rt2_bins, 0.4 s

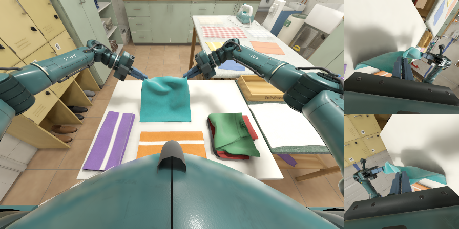R 612 -68 983, -2 81 -59, -15 -58 -80, 4. L 605 129 981, 3 -80 -60, 19 -58 79, 4. Base. Head 0 52. Camera 105 0 1335, 62 0 -78, 0 -100 0

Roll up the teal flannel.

0 122 127 149 164 156 119 251 122 129 149 92 154 134 251 128 128 128 128 128
